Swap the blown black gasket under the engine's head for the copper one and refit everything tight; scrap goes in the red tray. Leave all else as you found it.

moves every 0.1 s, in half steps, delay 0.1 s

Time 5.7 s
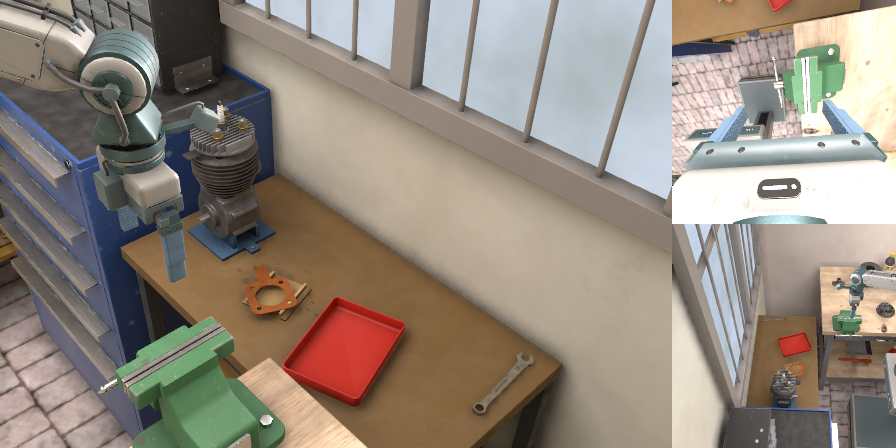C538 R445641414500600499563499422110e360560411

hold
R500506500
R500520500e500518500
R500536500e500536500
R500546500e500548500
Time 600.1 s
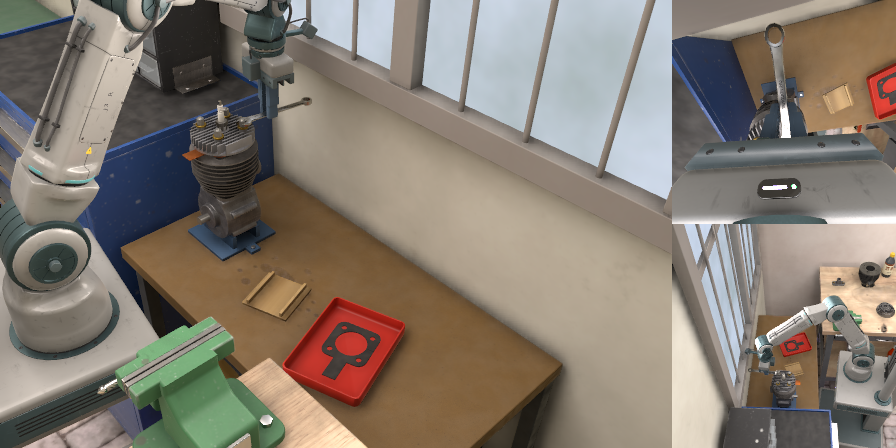C538 R469671554500600501559501419013e432582479

R515500472498546499500
R514500471498546499500
R512500470498546499500
R510500469497544501500
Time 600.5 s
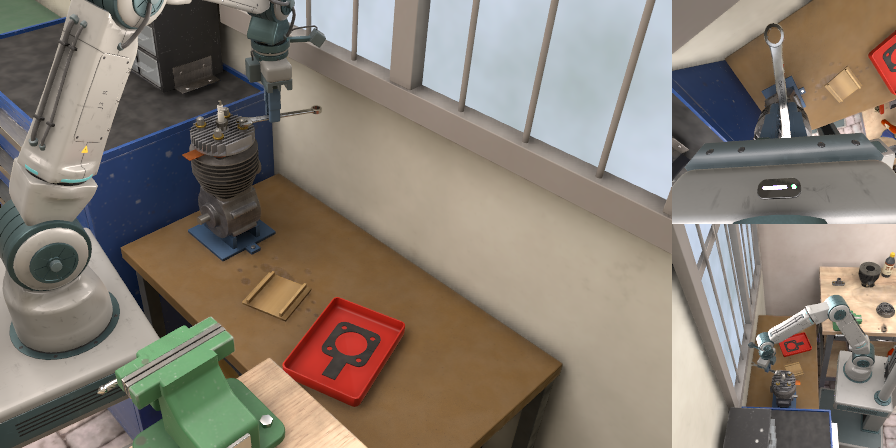C538 R472671550500600501531501405013e430581478

R508500469497546501500
R506500468496546500500
R504500467496546500500
R500500466496546500500
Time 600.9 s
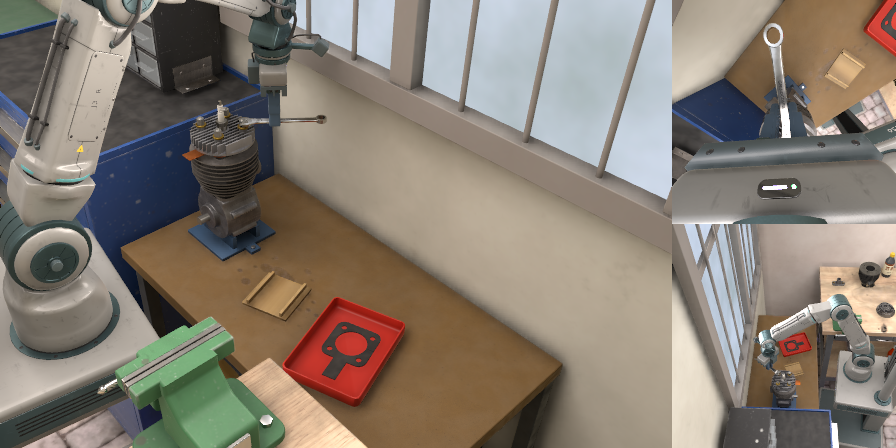C538 R473671546500600501506501400013e428580476

R499500465496546500500
R497500464496546500500
R495500464497546501500
R490500464497546503500
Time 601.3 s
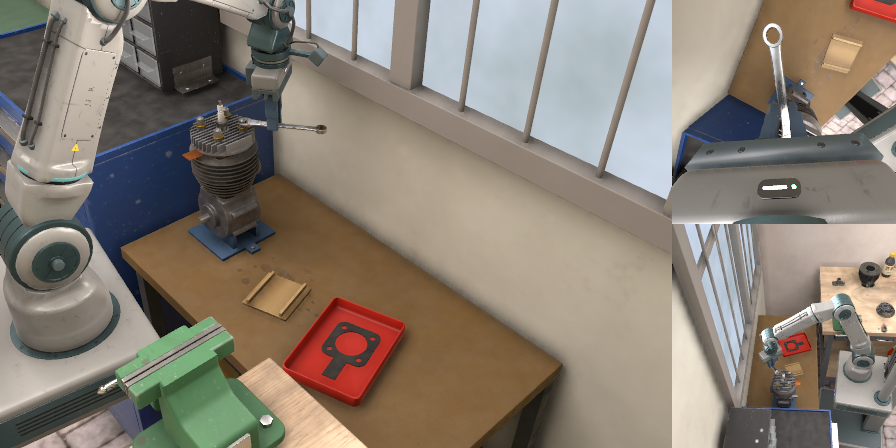C538 R473671542501600502479502402013e425578475

R489500463495546502500
R486500464495546502500
R484500464495546502500
R481500465494546504500
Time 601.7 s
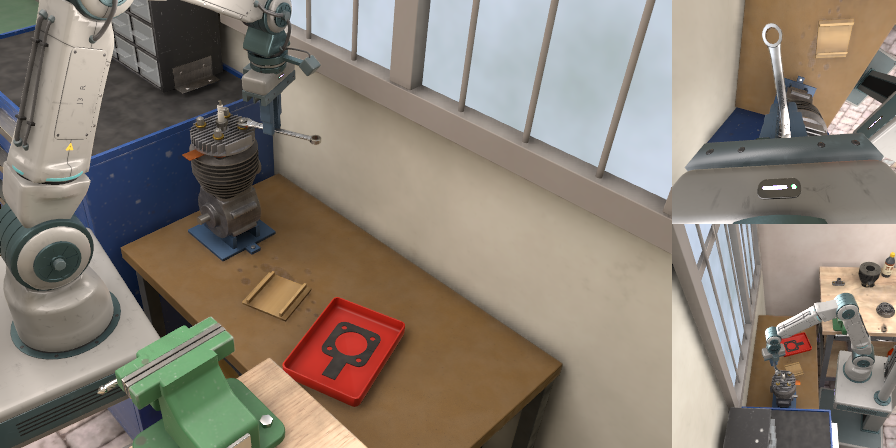C538 R472671538501600502454503411013e422576473

R477500465494546504500
R474500466494546504500
R472500468496546505500
R469500469496546505500
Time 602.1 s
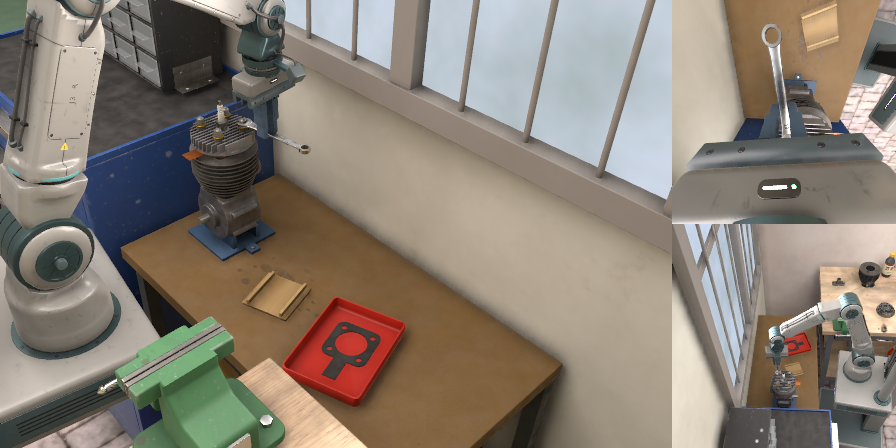C538 R470671535502600502433503426013e419575471

R467500470495546507500
R464500471495546507500
R463500475495544507500
R459500478495544509500
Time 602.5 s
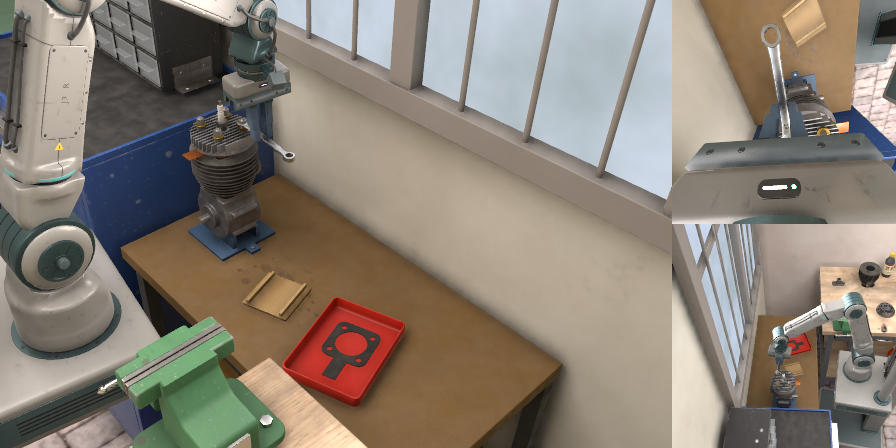C538 R467671532503600503416504446013e415573469

R457500479495544509500
R453500482495546509500
R450500485496546509500
R449500487496544509500
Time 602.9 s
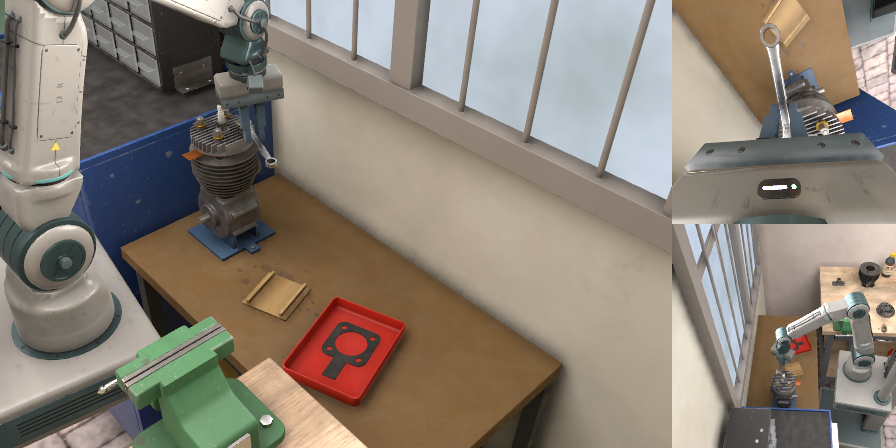C538 R464671530504600501405504469014e412573467

R448500491496542509500
R451500494498538510500
R452500496498530510500
R458500499498520510500
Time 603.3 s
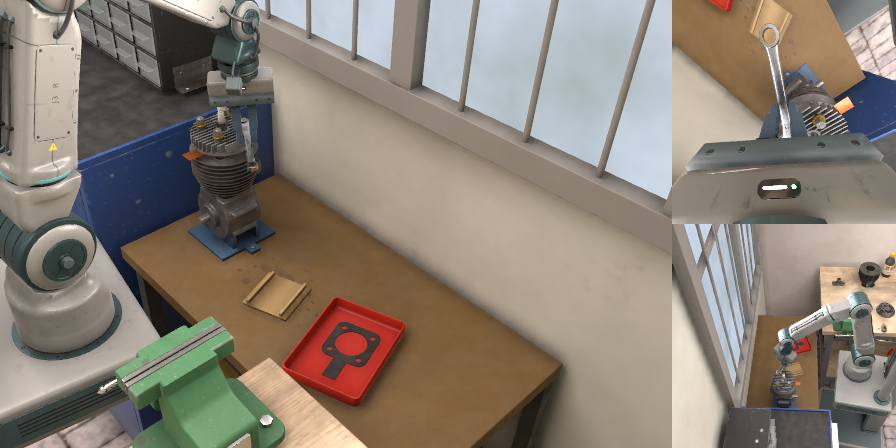C538 R461671529504600501401504490014e410572466

hold
hold
R470500499498498510500
R483500500498488510500
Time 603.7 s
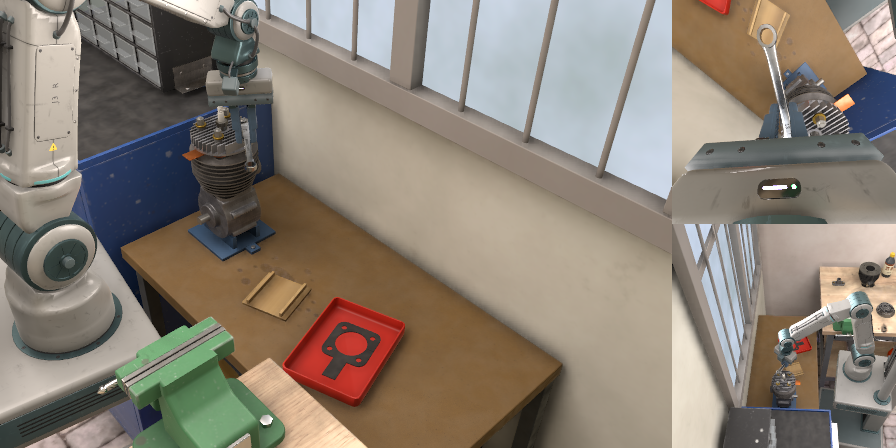C538 R461671530505600501400505493014e410572466

R496500500498480510500
R504502501497480507500
R506502502499486504500
R505502498
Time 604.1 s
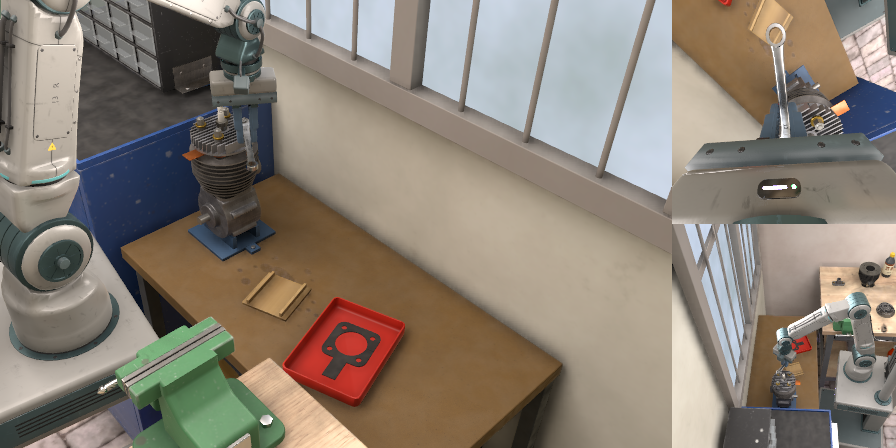C538 R461671530500600500402500480013e412573467

R506500491
R508500486
R511498483
R511496483
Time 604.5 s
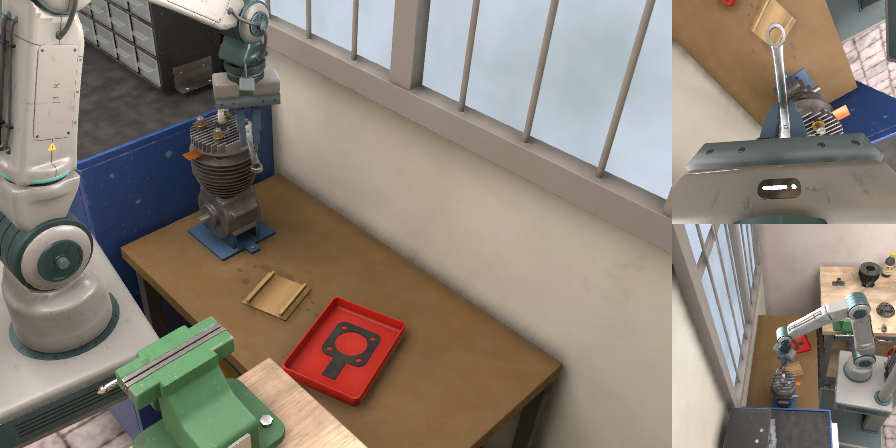C538 R463671528500600500403500478013e413573467

R507484488
R506468491500502500500
R521456480500508500500
R542454463500514500500
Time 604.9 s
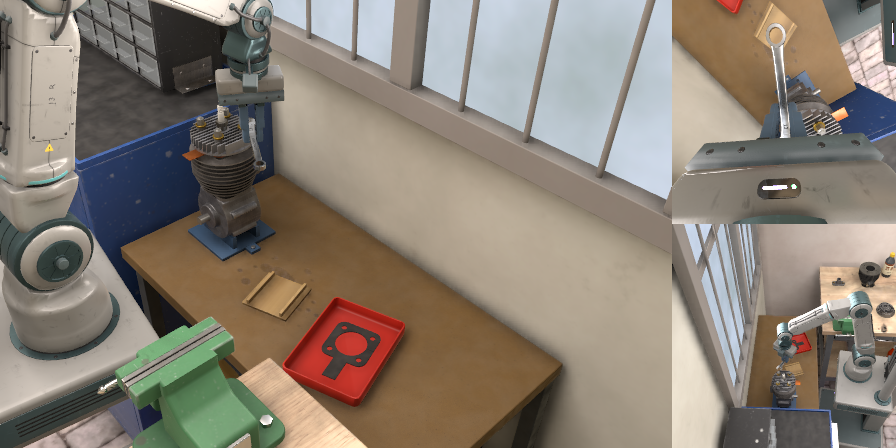C538 R464667525500600500402500479013e412572465

R565470444500516500500
R579488430500516500500
R585498424500516500500
R588500423500516500500
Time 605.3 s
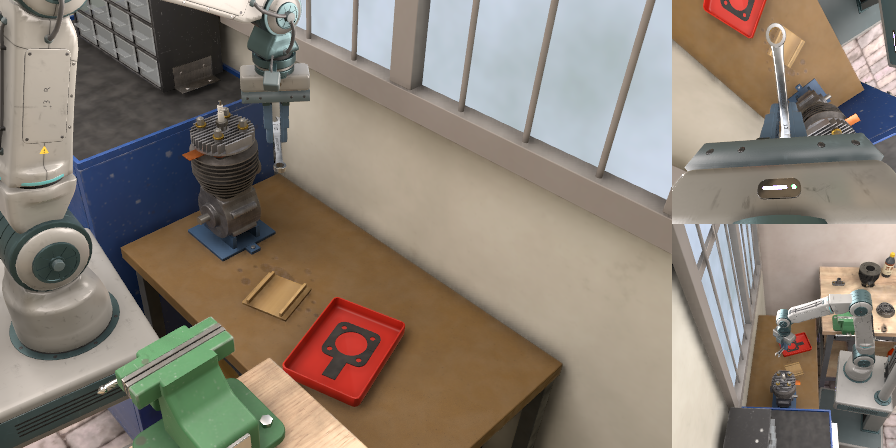C538 R476662515500600500401500489013e412572462

R587500425500516500500
R587500425500518500500
R585500424498518499500
R586500422499516497500
